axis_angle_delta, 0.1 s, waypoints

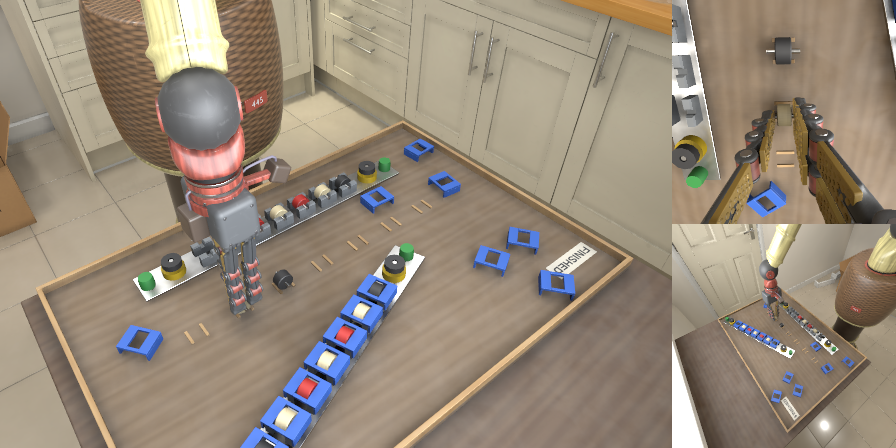R 529 -361 50, -1 0 -100, 98 -21 -1, 20. Base. Camera 940 -641 599, -48 57 -67, 78 63 -2

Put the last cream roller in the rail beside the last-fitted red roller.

position: 0.0 0.0 0.0; rotation: -0.45 -0.47 0.76 0.2; gripper: 0.0
base: 0.1 0.0 0.0
